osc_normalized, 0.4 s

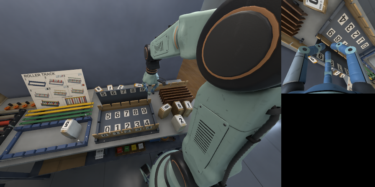R 375 -93 1091, 0 1 -100, 16 99 1, 18, tips 0 -17 146, 14 8 146, -15 8 146. Base. Head -30 47. Camera 41 170 1528, 58 -34 -74, -51 -86 0

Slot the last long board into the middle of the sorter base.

[0.132, -0.319, -0.007, 0.000, 0.001, -0.455, 0.74, 0.000, 0.000, 0.000, 0.000, 0.000, 0.000, 0.000, 0.000, 0.000, 0.000, 0.000, 0.000, 0.000, 0.000]
